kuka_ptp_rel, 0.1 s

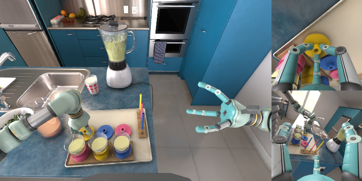R joints 4 50 6 116 153 -74 48, 393 -210 292, 21 98 0, 98 -21 0, 142, tips 0 -82 146, 71 41 147, -71 41 146. L joints 45 44 -55 106 103 -122 -89, 451 260 32, 0 0 -100, 100 -2 0, 18, tips 0 17 145, 15 -8 146, -15 -8 145. Torso joints 502. Base. Head 0 43. Camera 108 -1 643, 73 0 -68, 0 -100 0

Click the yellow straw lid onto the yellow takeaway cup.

L: PTP_REL {A1 1.00, A2 0.38, A3 -0.40, A4 0.61, A5 1.31, A6 -0.61, A7 0.96}
L: GRIP(2.9)
L: SET_middle({middle_x -0.2, middle_y -0.5, middle_z 1.0})
